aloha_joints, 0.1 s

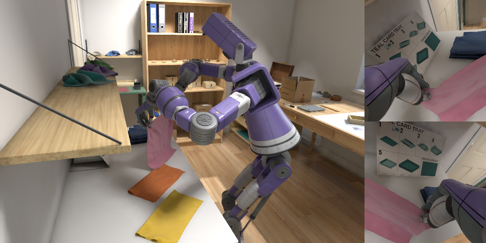R joints 117 36 -93 127 60 -89 110, 446 -45 1029, -5 17 -98, 96 -25 -9, 0, tips 15 42 124, 21 50 125, 4 49 125, -13 47 122. L joints 82 51 -47 111 68 -80 32, 511 163 1030, -13 -12 -98, -94 34 9, 0, tips 15 -43 124, 22 -51 126, 5 -49 125, -13 -47 121. Torso joints 454. Base. Camera 235 1293 1460, 10 -94 -33, -99 -11 2
[1.423, 0.895, -0.823, 1.935, 1.187, -1.398, 0.562, 0.00, 0.015, -0.043, 0.124, 0.022, -0.051, 0.126, 0.005, -0.049, 0.125, -0.013, -0.047, 0.121, 2.049, 0.634, -1.619, 2.224, 1.039, -1.562, 1.916, 0.00, 0.015, 0.042, 0.124, 0.021, 0.050, 0.125, 0.004, 0.049, 0.125, -0.013, 0.047, 0.122, 0.454, 0.000, 0.000, 0.000]

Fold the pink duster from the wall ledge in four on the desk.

[1.407, 0.843, -0.853, 1.849, 1.143, -1.354, 0.522, 0.00, 0.020, -0.076, 0.106, 0.019, -0.030, 0.115, 0.005, -0.039, 0.119, -0.013, -0.047, 0.121, 2.017, 0.646, -1.665, 2.161, 0.980, -1.491, 1.876, 0.00, 0.020, 0.074, 0.107, 0.019, 0.027, 0.114, 0.005, 0.041, 0.120, -0.013, 0.047, 0.122, 0.455, 0.000, 0.000, 0.000]
